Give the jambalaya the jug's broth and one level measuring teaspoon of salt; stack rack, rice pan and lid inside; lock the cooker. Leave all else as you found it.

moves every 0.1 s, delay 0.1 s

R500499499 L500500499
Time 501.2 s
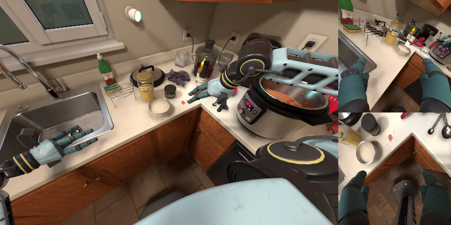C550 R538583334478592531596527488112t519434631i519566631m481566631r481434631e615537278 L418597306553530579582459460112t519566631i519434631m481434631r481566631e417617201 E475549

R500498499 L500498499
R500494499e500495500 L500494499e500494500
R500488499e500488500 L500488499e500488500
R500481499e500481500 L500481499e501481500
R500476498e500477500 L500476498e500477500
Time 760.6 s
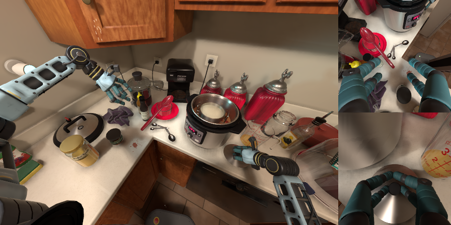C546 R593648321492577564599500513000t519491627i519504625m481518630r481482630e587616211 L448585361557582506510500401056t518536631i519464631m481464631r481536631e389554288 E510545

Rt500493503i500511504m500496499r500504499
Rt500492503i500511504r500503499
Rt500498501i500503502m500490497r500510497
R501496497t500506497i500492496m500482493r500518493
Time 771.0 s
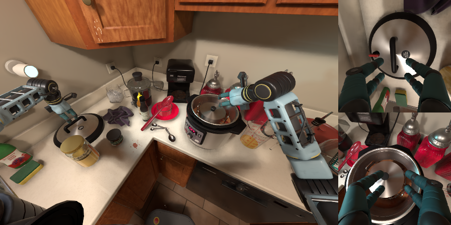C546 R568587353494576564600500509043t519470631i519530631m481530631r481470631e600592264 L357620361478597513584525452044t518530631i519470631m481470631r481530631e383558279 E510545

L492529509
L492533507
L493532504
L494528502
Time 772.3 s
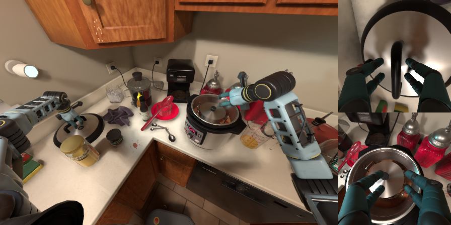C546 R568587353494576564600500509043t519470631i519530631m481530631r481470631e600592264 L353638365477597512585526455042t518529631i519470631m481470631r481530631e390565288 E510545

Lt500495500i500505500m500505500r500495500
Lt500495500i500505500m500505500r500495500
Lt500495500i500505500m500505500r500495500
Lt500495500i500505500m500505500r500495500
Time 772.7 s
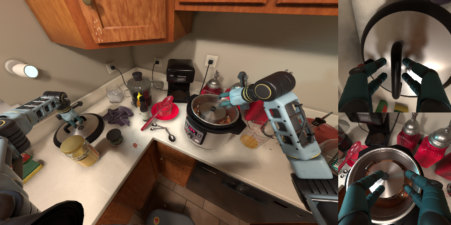C546 R568587353494576564600500509043t519470631i519530631m481530631r481470631e600592264 L353638365477597512585526455028t518522631i519477631m481477631r481523631e390565288 E510545

Lt500495500i500505500m500505500r500495500
Lt500495500i500505500m500505500r500495500
Lt500495500i500505500m500505500r500495500
Lt500495500i500505500m500505500r500495500
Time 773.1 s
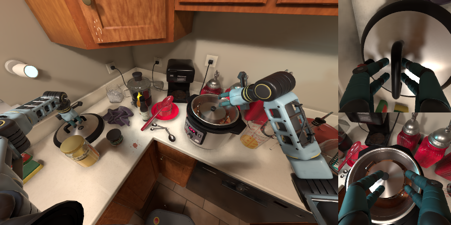C546 R568587353494576564600500509043t519470631i519530631m481530631r481470631e600592264 L353638365477597512585526455017t518516631i519483631m481483631r481517631e390565288 E510545

Lt500495500i500505500m500505500r500495500
Lt500495500i500505500m500505500r500495500
Lt500495500i500505500m500505500r500495500
Lt500495500i500505500m500505500r500495500
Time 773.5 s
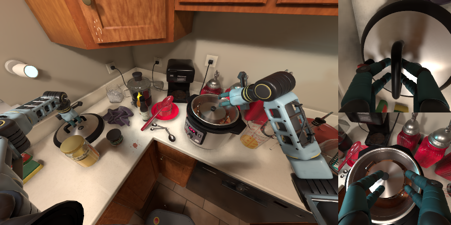C546 R568587353494576564600500509043t519470631i519530631m481530631r481470631e600592264 L353638365477597512585526455006t518510631i519488631m481488631r481512631e390565288 E510545

Lt500499500i500505500m500505500r500495500
Lt500501500i500505500m500505500r500495500
Lt500498499i500501499m500501499r500499499
Lt500488495i500513493m500513493r500486493
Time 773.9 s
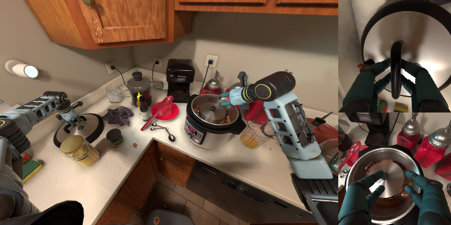C546 R568587353494576564600500509043t519470631i519530631m481530631r481470631e600592264 L353638365477597512585526455000t518509632i519493631m481493631r481508632e390565288 E510545

Lt500479489i500524484m500525484r500473483
Lt500475484i500532476m500532476r500466475
Lt500477486i500530478
Li500530478
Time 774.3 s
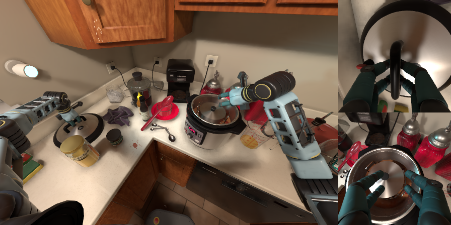C546 R568587353494576564600500509043t519470631i519530631m481530631r481470631e600592264 L353639365477597512585526455000t518505630i519496629m481496629r481506630e390565287 E510545

Lm500530478
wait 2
L502492498
L502486499
L503475499
L505463499t500479487
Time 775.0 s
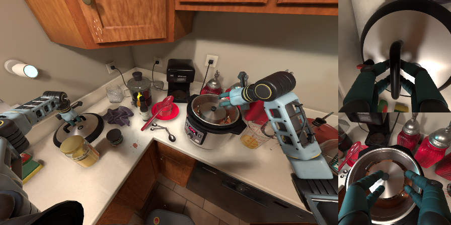C546 R569587353494576564600500509043t519470631i519530631m481530631r481470631e601592263 L353637364477597512585526455000t518505630i519496629m481496629r481506630e390564286 E510545

L509451498501501500500
L513440497500504500500
L519436497500507500500
L523437498500511500500
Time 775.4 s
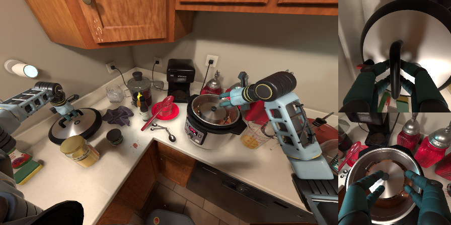C546 R569587353494576564600500509043t519470631i519530631m481530631r481470631e601592263 L356621365477596513584526452000t518505630i519496629m481496629r481506630e385558282 E510545

L526441498500513500500
L529443498500515500500
L530444497499516500500
L532446497499517499500e502487500
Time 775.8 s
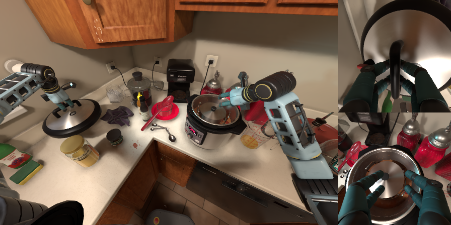C546 R569587353494576564600500509043t519470631i519530631m481530631r481470631e601592263 L363604365479596516577527442000t518505630i519496629m481496629r481506630e383555279 E510545

Re502498501 L532447497499518499500e503487503
L532447497500518500500r500467475e504487506
L532448497500518500500e505488506
L531450497500517500500e507488510
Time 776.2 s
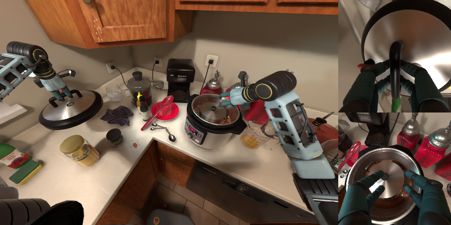C546 R569586353494576564600500509043t519470631i519530631m481530631r481470631e601591263 L373586364483596520563526427000t518505630i519496629m481496629r481506630e383550278 E510545

L529455498499516500500e508488509
L524461498499513500500
L518470498500510500500
L513480497500506500500t500479488
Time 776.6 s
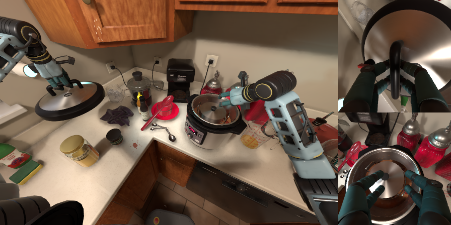C546 R569587353494576564600500509043t519470631i519530631m481530631r481470631e601591263 L383570364487597523546526415000t518505630i519496629m481496629r481506630e385546281 E510545

L508488497
hold
hold
hold
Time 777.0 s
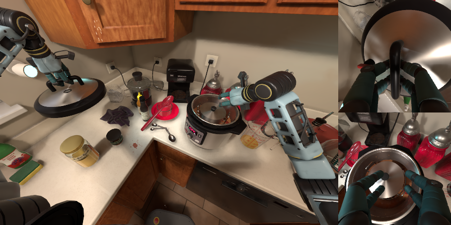C546 R569587353494576564600500509043t519470631i519530631m481530631r481470631e601591263 L385567364488596523543526414000t518505630i519496629m481496629r481506630e386546281 E510545

B498497495
L502495497 B494488482
B488476465
B482466451
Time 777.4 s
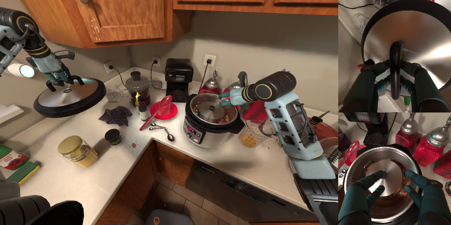C546 R570587353494577564600500509043t519470631i519530631m481530631r481470631e607591259 L386568364489597523543526414000t518505630i519496629m481496629r481506630e391546280 E510545

B478460442
B477460441
L500496496 B480464448
L493500498500500499500r500467474 B486473460
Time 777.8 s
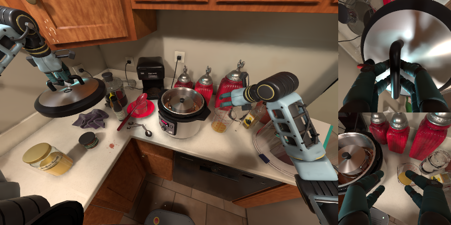C546 R568587353493576564600501509043t519470631i519530631m481530631r481470631e601591260 L385566364487596524543527414000t518505630i519496629m481496629r481506630e386546282 E510545

B492485478
B497493489
B497487482
B494473465
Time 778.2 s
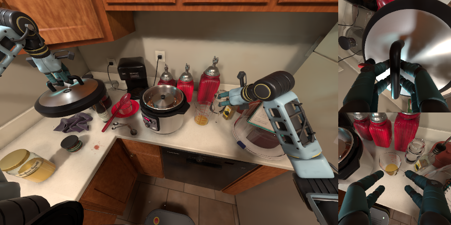C546 R568587354494576564600500509043t519470631i519530631m481530631r481470631e603591262 L385568365489597523543526414000t518505630i519496629m481496629r481506630e388546283 E510545

B491461450
Lt500479488 B490454442
B490454442
B491461450
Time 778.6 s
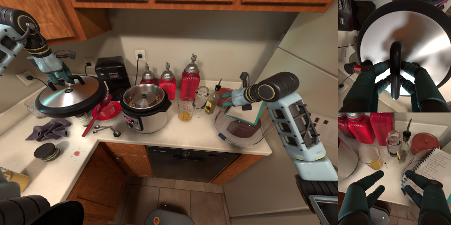C546 R570587352494576564600501509043t519470631i519530631m481530631r481470631e605591259 L387567364488596523543526414000t518505630i519496629m481496629r481506630e389545282 E510545

B494473465
B497487483
hold
hold
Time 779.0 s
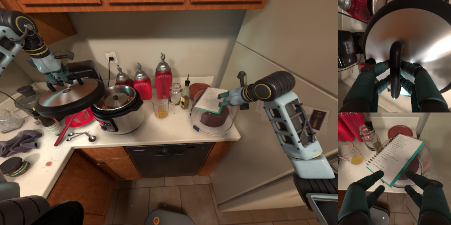C546 R567587353493576564600501509043t519470631i519530631m481530631r481470631e598591265 L384567364488596524543526414000t518505630i519496629m481496629r481506630e383546282 E510545

hold
hold
hold
hold
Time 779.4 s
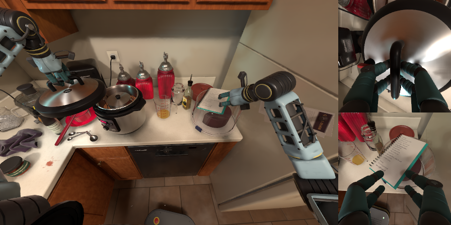C546 R569587353494576564600500509043t519470631i519530631m481530631r481470631e602591263 L386567364488597523543526414000t518505630i519496629m481496629r481506630e386546281 E510545

hold
hold
hold
hold
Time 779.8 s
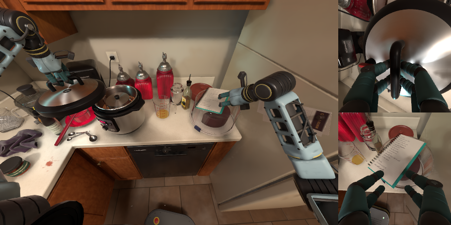C546 R568587353494576564600500509043t519470631i519530631m481530631r481470631e601591263 L385568364489597523543526414000t518505630i519496629m481496629r481506630e386546281 E510545

hold
hold
L505496499500498500500
L509499502500496500500
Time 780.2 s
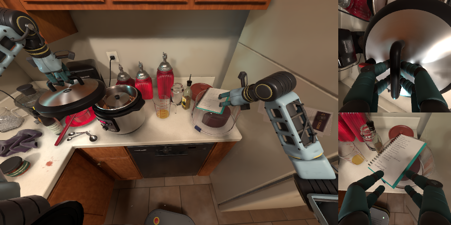C546 R569587353494576564600500509043t519470631i519530631m481530631r481470631e601591263 L385567364488597523543526414000t518505630i519496629m481496629r481506630e385546281 E510545

L517501507500491500500
L527503512500487500500
L537503517500482500500
L543504521500479500500
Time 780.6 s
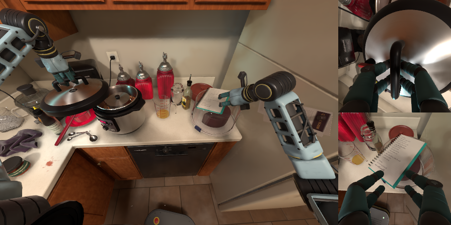C546 R569587353494576564600500509043t519470631i519530631m481530631r481470631e601591263 L392569368486597522553526419000t518505630i519496629m481496629r481506630e390545287 E510545

L547503523500477501500
L547502523501477501500
L548498523501476500500t500480488
L546496522501477500500
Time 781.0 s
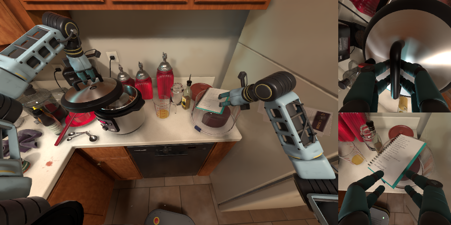C546 R568587353494576564600500509043t519470631i519530631m481530631r481470631e601591263 L407572377480597516573526437000t518505630i519496629m481496629r481506630e402543298 E510545

L542495520500479500500r500467473
L536495516500482501500
L526497510501488501500
L516499504501493501500
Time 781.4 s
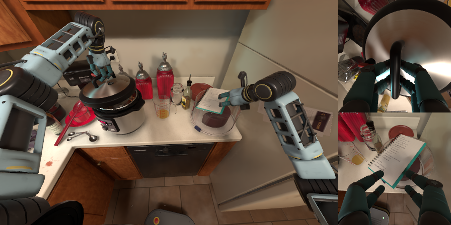C546 R568587353494576564600500509043t519470631i519530631m481530631r481470631e601591263 L420572384476597510587526457000t518505630i519496629m481496629r481505630e419540306 E510545

L507500499501497500500
hold
hold
hold
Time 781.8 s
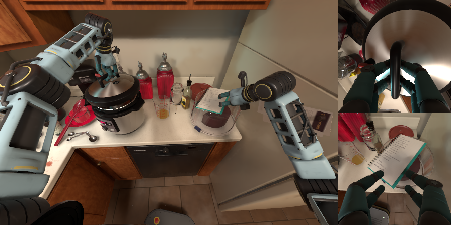C546 R568587353494576564600500509043t519470631i519530631m481530631r481470631e601591263 L423573386476597510588526461000t518505630i519496629m481496629r481505630e420540307 E510545

hold
hold
hold
L501495495
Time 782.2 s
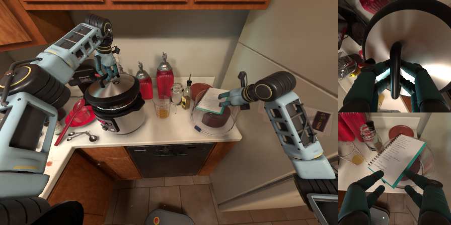C546 R568587353494576564600500509043t519470631i519530631m481530631r481470631e601591263 L423573386476597510588526461000t518505630i519496629m481496629r481505630e420540307 E510545

L501495494
hold
hold
hold
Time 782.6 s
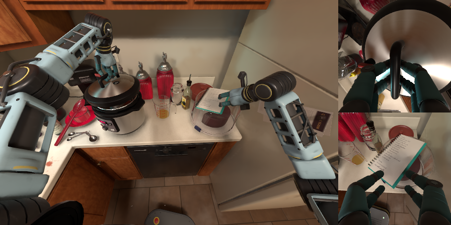C546 R568587353494576564600500509043t519470631i519530631m481530631r481470631e601591263 L423573385476597510588526461000t518505630i519496629m481496629r481505630e420540307 E510545

L502501497
L502506499
L501515499500501500500
L501521499
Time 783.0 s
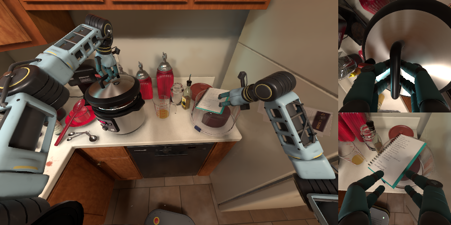C546 R568587353494576564600500509043t519470631i519530631m481530631r481470631e601591263 L423575386476597510588526461000t518505630i519496629m481496629r481505630e419542307 E510545

L501523498
L502519497
L502512496r499466473
L502506496
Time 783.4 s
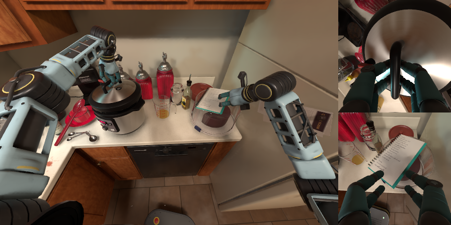C546 R568587353494576564600500509043t519470631i519530631m481530631r481470631e601591263 L423584386476596510588526460000t518505630i519496629m481496629r481505630e417546307 E510545

hold
hold
hold
L501496496
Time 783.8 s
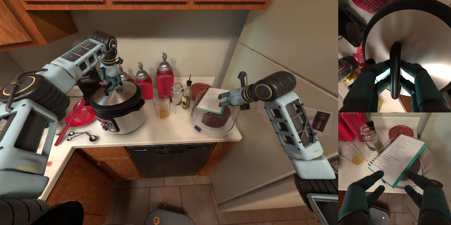C546 R568587353494576564600500509043t519470631i519530631m481530631r481470631e601591263 L423586386476597510588526460000t518505630i519496629m481496629r481505630e417546307 E510545

L501498496
L501500496r499466473
L502501497r499466473
L502502497r499466473
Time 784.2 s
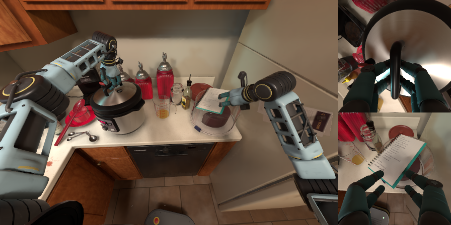C546 R568587353494576564600500509043t519470631i519530631m481530631r481470631e601591263 L423586386476597510588526460000t518505630i519496629m481496629r481505630e416547307 E510545

L502502497r499466473
L501503496r499466473
L502504497r500468477
L502496498m500530477r500469477
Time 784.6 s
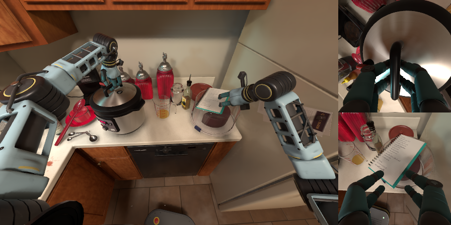C546 R568587353494576564600500509043t519470631i519530631m481530631r481470631e601591263 L423588386476597510588526460000t518505630i519496629m481496629r481505630e416547307 E510545

Lt500477486m500530478
hold
hold
hold
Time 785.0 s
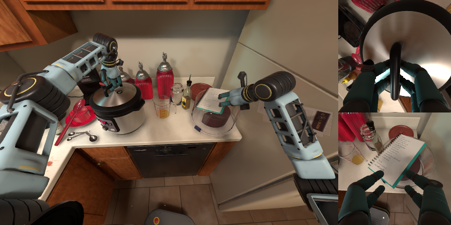C546 R568587353494576564600500509043t519470631i519530631m481530631r481470631e601591263 L423588386476597510588526460000t518505630i519496629m481496629r481505630e416547307 E510545

hold
L500497497
L499497497
L500497495
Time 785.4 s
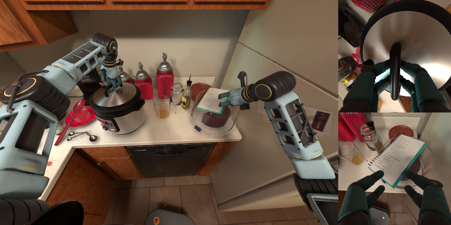C546 R568587353494576564600500509043t519470631i519530631m481530631r481470631e601591263 L423588386476597510588526460000t518505630i519496629m481496629r481505630e416547307 E510545

L502497494
L504497495
L506497498
L504496500
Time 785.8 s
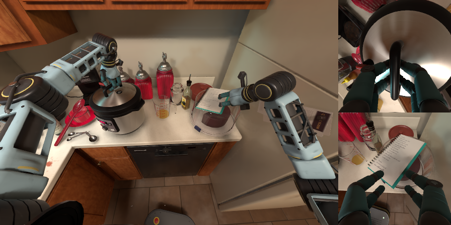C546 R568587353494576564600500509043t519470631i519530631m481530631r481470631e601591263 L423588386476597510588526460000t518505630i519496629m481496629r481505630e416547306 E510545

L502496501
L500497499
L499497497
L500498497501503500500
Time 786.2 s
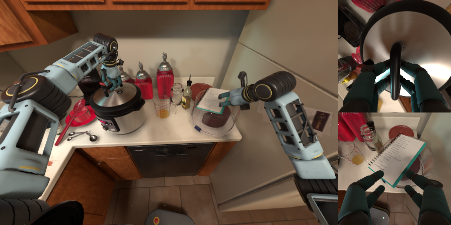C546 R568587353494576564600500509043t519470631i519530631m481530631r481470631e601591264 L423587387476597510588526460000t518505630i519496629m481496629r481505630e416547308 E510545

L502499497500506500500
L503499496500512500500
L503498497500518500500
L503498497500522500500
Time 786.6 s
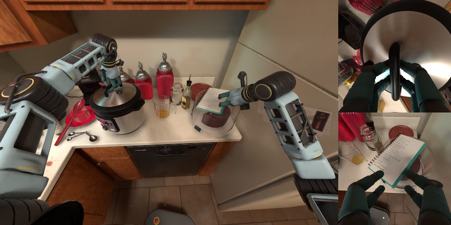C546 R568587353494576564600500509043t519470631i519530631m481530631r481470631e601591263 L423588386477596513584526452000t518505630i519496629m481496629r481506630e414548306 E510545

L503498497500523500500
L503498496500523500500
L503498496500523500500
L503498496500522500500i500532477
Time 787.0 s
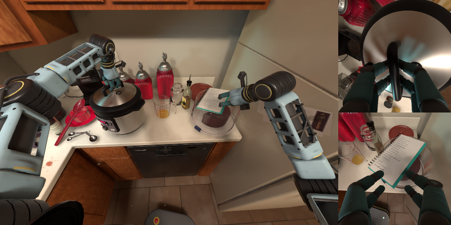C546 R568587353494576564600500509043t519470631i519530631m481530631r481470631e601591263 L423588386481596518568526432000t518504630i519494630m481496629r481506630e409548304 E510545

L503498496500521500500
L503498497500520500500
L503498496500520500500
L503497496500518500500
